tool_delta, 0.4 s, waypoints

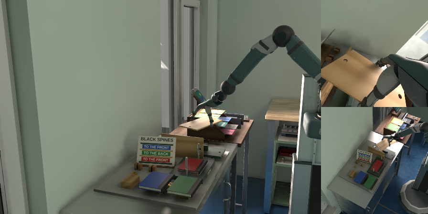R 210 487 1745, -18 98 -12, -72 -4 70, 96, tips 14 -18 120, 21 111 122, 4 112 123. Base. Camera 667, 0 22 97, 100 2 0

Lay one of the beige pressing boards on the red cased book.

R501500500500500499480t501525506i499478506m499485502 B500500500
